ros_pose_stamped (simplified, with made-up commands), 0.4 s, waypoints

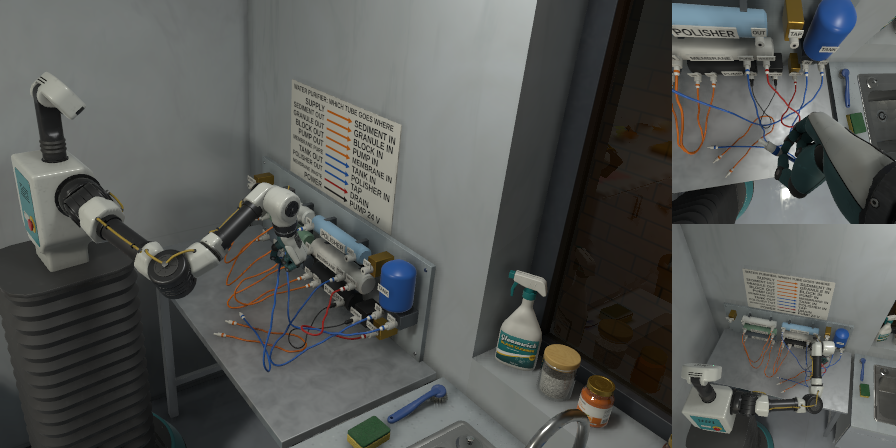R 397 -507 1134, -26 50 -82, 67 -52 -53, 0, tips 17 36 107, 19 52 109, 7 45 63, -10 43 56, -22 42 51. Base. Camera -432 -1691 1970, 59 68 -44, 77 -64 5
pose: {position: {x: 0.3971, y: -0.5067, z: 1.1338}, orientation: {x: -0.871, y: -0.393, z: 0.016, w: 0.296}}
gripper: {position: 0.0000}
thumb: {thumb_x: 0.0168, thumb_y: 0.0364, thumb_z: 0.1075}
index: {index_x: 0.0190, index_y: 0.0517, index_z: 0.1086}
middle: {middle_x: 0.0066, middle_y: 0.0446, middle_z: 0.0626}
ring: {ring_x: -0.0097, ring_y: 0.0430, ring_z: 0.0559}
little: {little_x: -0.0218, little_y: 0.0420, little_z: 0.0510}
base: {forward: 0.0000, left: 0.0000, turn_left: 0.000}

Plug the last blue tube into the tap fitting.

pose: {position: {x: 0.4464, y: -0.5452, z: 1.1063}, orientation: {x: -0.966, y: -0.210, z: -0.049, w: 0.142}}
thumb: {thumb_x: 0.0189, thumb_y: 0.0497, thumb_z: 0.1001}
index: {index_x: 0.0216, index_y: 0.0404, index_z: 0.1004}
middle: {middle_x: 0.0066, middle_y: 0.0444, middle_z: 0.0633}
ring: {ring_x: -0.0098, ring_y: 0.0432, ring_z: 0.0557}
little: {little_x: -0.0214, little_y: 0.0420, little_z: 0.0510}
